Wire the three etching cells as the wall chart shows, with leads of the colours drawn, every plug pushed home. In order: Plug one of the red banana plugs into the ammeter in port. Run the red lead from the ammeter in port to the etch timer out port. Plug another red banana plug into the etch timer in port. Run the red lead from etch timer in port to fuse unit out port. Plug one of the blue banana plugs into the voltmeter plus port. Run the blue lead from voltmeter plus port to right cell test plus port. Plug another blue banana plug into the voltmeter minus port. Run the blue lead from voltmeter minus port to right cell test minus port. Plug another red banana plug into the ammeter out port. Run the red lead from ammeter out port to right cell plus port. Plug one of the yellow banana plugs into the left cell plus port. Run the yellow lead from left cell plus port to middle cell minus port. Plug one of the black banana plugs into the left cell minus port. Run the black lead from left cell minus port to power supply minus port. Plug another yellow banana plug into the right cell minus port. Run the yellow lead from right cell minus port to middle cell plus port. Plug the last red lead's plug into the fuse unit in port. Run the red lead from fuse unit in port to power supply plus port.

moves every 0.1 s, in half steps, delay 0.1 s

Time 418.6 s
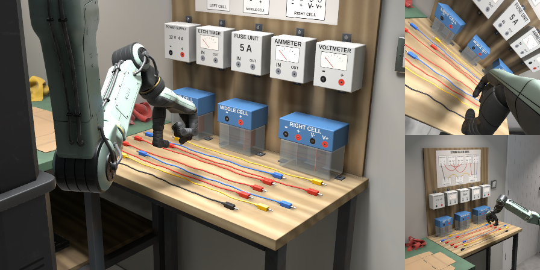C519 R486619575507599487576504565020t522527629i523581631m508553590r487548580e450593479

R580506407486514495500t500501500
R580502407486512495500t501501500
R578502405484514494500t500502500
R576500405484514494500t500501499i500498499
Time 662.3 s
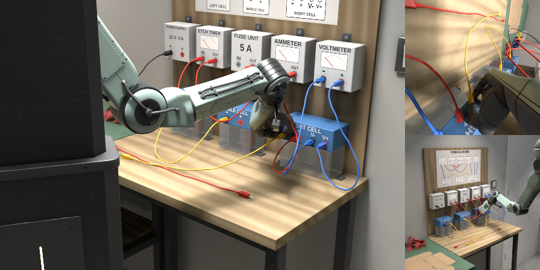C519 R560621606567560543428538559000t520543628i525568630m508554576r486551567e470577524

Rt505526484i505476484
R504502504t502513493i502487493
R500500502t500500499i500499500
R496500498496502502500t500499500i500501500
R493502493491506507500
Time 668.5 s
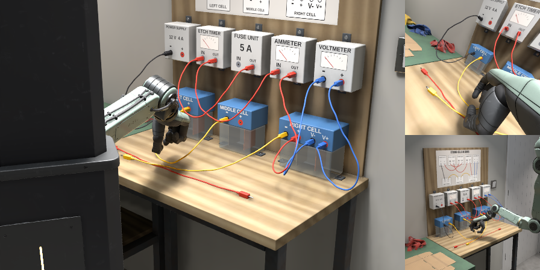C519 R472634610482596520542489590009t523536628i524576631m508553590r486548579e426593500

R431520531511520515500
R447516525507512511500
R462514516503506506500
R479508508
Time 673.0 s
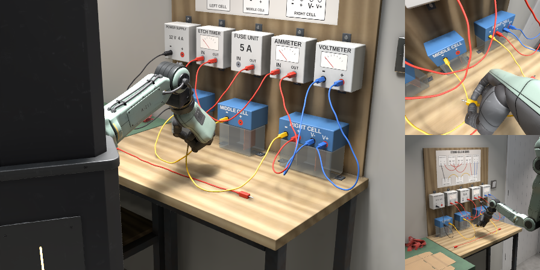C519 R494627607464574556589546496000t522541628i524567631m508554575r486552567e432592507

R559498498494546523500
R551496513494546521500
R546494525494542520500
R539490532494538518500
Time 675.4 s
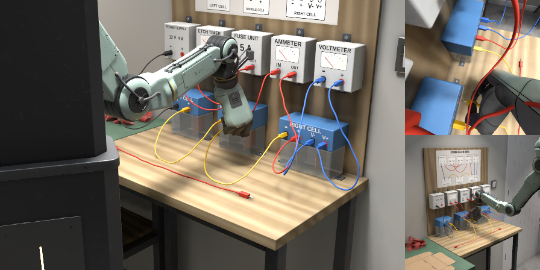C519 R524622626484572567546566441000t522541629i525567632m508555575r486552567e460576539

R505498507
R506498505
R504500504
R506500505t501510496i502489494
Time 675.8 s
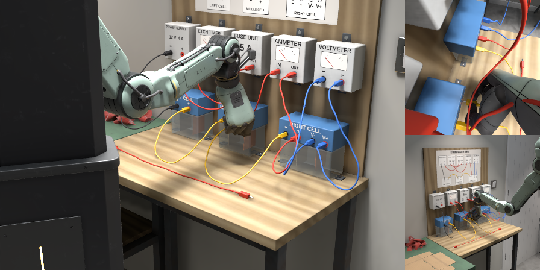C519 R525622627484572567546566441000t522541629i525567632m508555575r486552567e461575540

R507500507t502512495i503487493
R507498509t503514494i503486492
R505498509t504516492i502484490
Rt504517492i498484490
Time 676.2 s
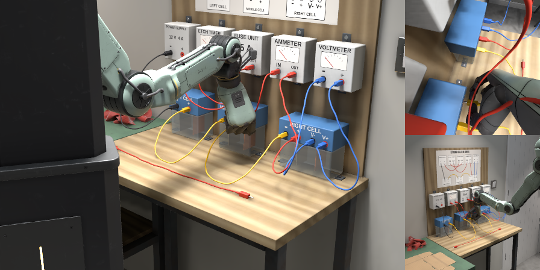C519 R526622628484572567546566441000t520542628i531566631m508555575r486552567e462574541

Rt505519490i500482488
Ri503480487
hold
hold
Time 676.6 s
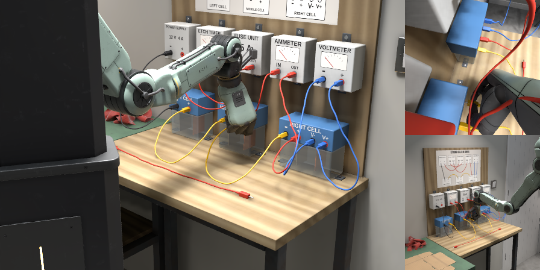C519 R527622628484572568546566441000t519542629i525567632m508555575r486552567e462574541

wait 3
R502500502
R504500504t506526484i505474480
R505500507t507528483i506472479
R505500509t507529482i506472478
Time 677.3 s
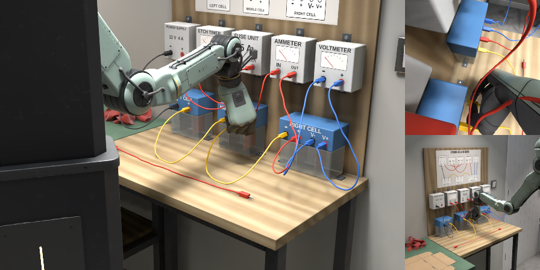C519 R527622628484572568546566441000t519542629i525567632m508555575r486552567e462574542

R507500511
R507500513
R509500513500500502500
R511500515
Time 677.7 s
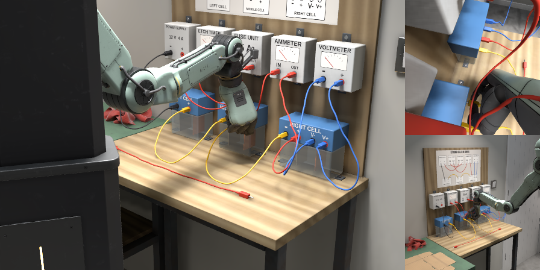C519 R527622629484572567546566441000t517543628i524567633m508555575r486552567e463573542

R513498515500502500500
R513498515
R511498511
hold
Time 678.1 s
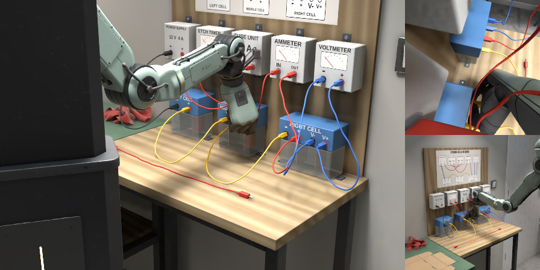C519 R528622631484572567545566440000t516543628i524567633m508555575r486552567e465571544

hold
R506498505t509526484i506474480m500499501r500499501
R500500500500498498500t507515492i503486489m500499506r500498505
R493500493502496498500t506500498i500502496m500498509r500500508
R487500487502492498500t505495500i499508498m500500507r500498510
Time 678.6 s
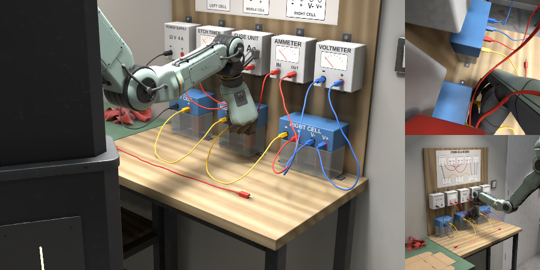C519 R528622631484572567546566440000t517543629i526567632m508554578r486551569e464572544

R482502478504488496500t504494501i498509500m500500507r500498507
R476506474507486495500t502495501i498507500m500500506r500498504
R476506478507486495500t500498500i498502500
R480504482507488495500t499500500i499499500
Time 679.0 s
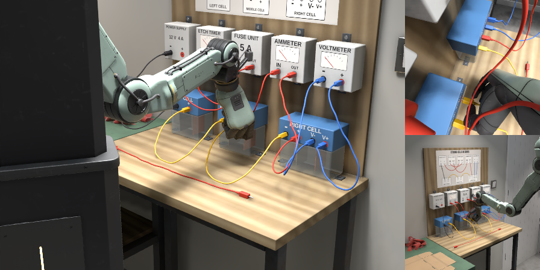C519 R524623627481570568552567447008t523537629i524576630m508553588r486548579e460577538

R489502491
R496500498500498500500
hold
hold
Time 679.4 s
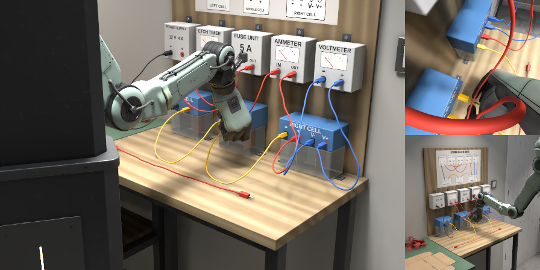C519 R521623624478569569556567451008t522537629i524575631m508553590r486548580e457580534

Rt500501500i500498500
Rt500504500i501495500
hold
Rt500503500i500495500
Rt500502500i500495500
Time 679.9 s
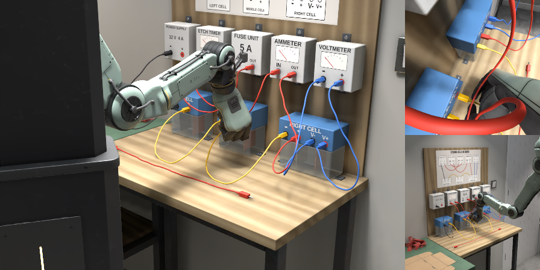C519 R521623624478569569556567451002t522540629i524571631m508553590r486548580e457580534

Rt500502500i500495500
Rt500503500i501495500
Rt500504500i501495500
Rt500504500i501495499
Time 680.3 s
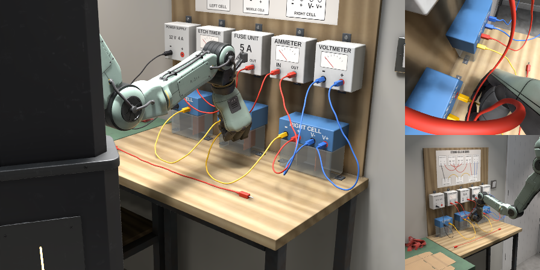C519 R521623624478569569556567451000t522543629i525566631m508553590r486548580e457580534

Rt500500499i500499499
R500500500t502511494i502489493m500500498r500500498
Rt503521487i504480486m500499496r500500496
Rt505528482i506474480
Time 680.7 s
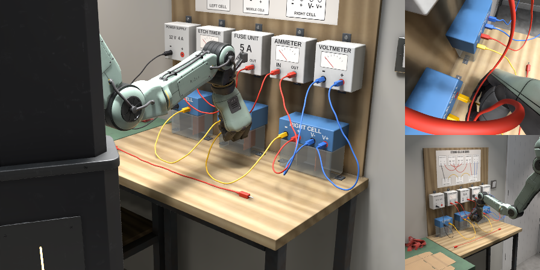C519 R521623624478569569556567451000t522545628i525564631m508553589r486548579e457580534

R504500504i505476481m500500496r500500496
R509498511t505524485i505478483m500500496r500500497
R513498513i505477483m500500496r500500497
R515498516t506524485m500500496r500501497
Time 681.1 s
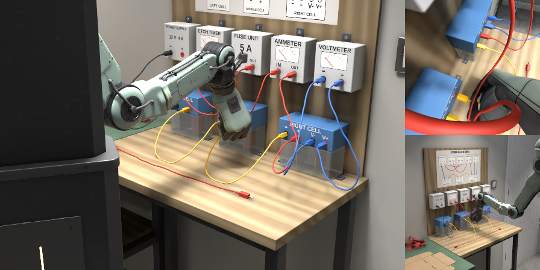C519 R521624624478569569556567451000t521550626i526560628m508552584r486548574e457579534

R516496520t507524484i506477482m500500496r500501497
R518496522502500500500m500500496r500501497
R518496522t508524483i506476481m500501497r500501497
R518492524m500501498r500501498
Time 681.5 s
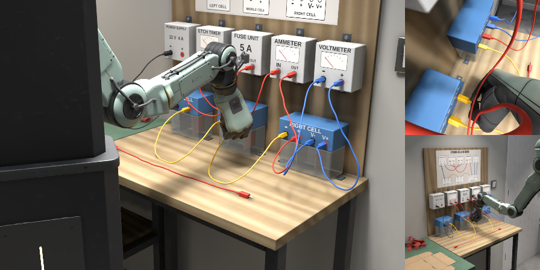C519 R522624625478569569556567451000t519552627i526559629m508552578r486549570e458579535

R518492524m500502498r500502498
Rt508524483i506476480m500501499
hold
hold
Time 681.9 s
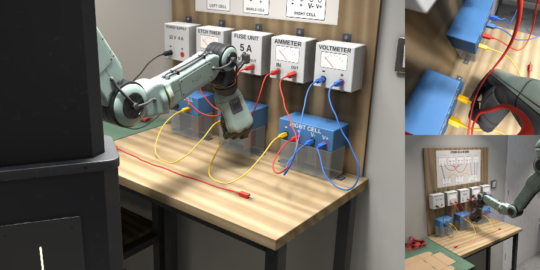C519 R523624625478569569555567451000t519552627i526559629m508554576r486551567e459578536

R513496515t508521485i505479483m500500501r500500501
R507498509t505506495i502494493m500500502r500498505
R504500504t503489500i498512499m500499507r500497508
R500500498498500502500t502482503i497519501m500499507r500499506
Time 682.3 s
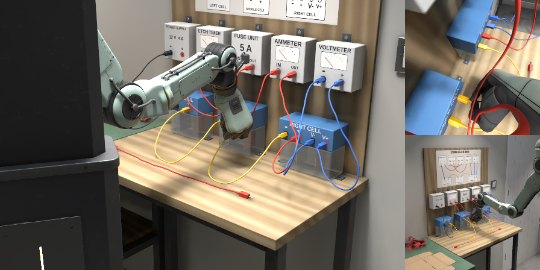C519 R523624625479568570556567451000t519552627i526559629m508554577r486551569e458579535

R496494483498498502500t503481504i497520502m500499505r500499507
R491488469498496500500t504487502i499510502m500500503r500499505
R478488456494494495500t502497500i500502501m500500506
R463494448489490491500t501502499i500499500
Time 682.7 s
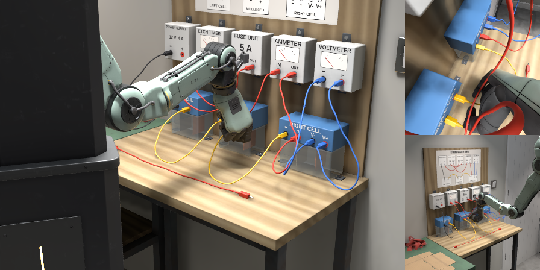C519 R522623622478569569556567451015t522532630i523580630m508553584r486548578e456580533

R453504445485484488500
R447512445481480486500i500499500
R443518442476474482500
R446520438470468479500
